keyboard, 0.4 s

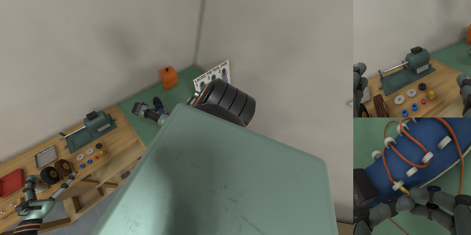R -168 773 534, 26 86 45, -21 50 -84, 0, tips 0 -5 128, 12 5 130, -12 3 130. L -536 574 59, -19 19 96, 97 20 16, 126, tips 0 75 145, 12 -74 147, -12 -74 147. Base. Head -62 57. Camera 1649, 0 84 54, 100 0 0

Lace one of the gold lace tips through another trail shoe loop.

R> a9 f2 s4 k1 e1 j4
